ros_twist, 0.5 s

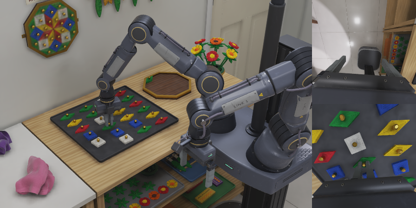R 343 -547 31, 0 1 -100, -98 21 0, 11. L 423 140 280, 0 0 -100, 0 -100 0, 110. Base. Camera 1109 868 1189, -49 -67 -55, -81 59 0

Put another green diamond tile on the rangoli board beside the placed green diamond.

right_twist: {linear: {x: -0.005, y: -0.003, z: 0.032}, angular: {x: -0.01, y: 0.00, z: 0.00}}
right_gripper: {position: 0.007}
left_twist: {linear: {x: 0.000, y: 0.000, z: 0.000}, angular: {x: 0.00, y: 0.00, z: 0.00}}
left_gripper: {position: 0.110}
cmd_vel: {linear: {x: 0.000, y: 0.000}, angular: {z: 0.000}}
